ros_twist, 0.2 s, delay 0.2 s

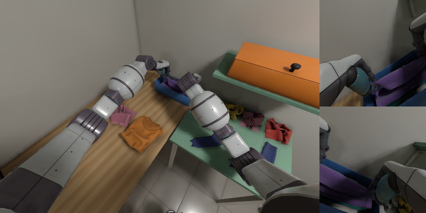R 752 -302 108, 23 -13 -97, 65 -72 25, 0, tips 21 44 153, 30 63 155, 7 61 153. L 897 -146 115, 14 -22 -96, -69 68 -26, 0, tips 22 -45 154, 29 -66 155, 5 -60 154. Base. Head -7 51. Camera 156 -9 694, 62 -8 -78, -12 -99 0

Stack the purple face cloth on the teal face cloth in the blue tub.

right_twist: {linear: {x: -0.007, y: 0.007, z: -0.001}, angular: {x: 0.03, y: 0.02, z: 0.00}}
right_gripper: {position: 0.000}
right_thumb: {thumb_x: 0.000, thumb_y: 0.000, thumb_z: 0.000}
right_index: {index_x: 0.000, index_y: 0.000, index_z: 0.000}
right_middle: {middle_x: 0.000, middle_y: 0.000, middle_z: 0.000}
left_twist: {linear: {x: -0.008, y: 0.009, z: -0.003}, angular: {x: 0.03, y: 0.03, z: 0.00}}
left_gripper: {position: 0.000}
left_thumb: {thumb_x: 0.000, thumb_y: 0.000, thumb_z: 0.000}
left_index: {index_x: 0.000, index_y: 0.000, index_z: 0.000}
left_middle: {middle_x: 0.000, middle_y: 0.000, middle_z: 0.000}
cmd_vel: {linear: {x: 0.000, y: 0.000}, angular: {z: 0.00}}
head: {pan: 0.00, tilt: 0.00}
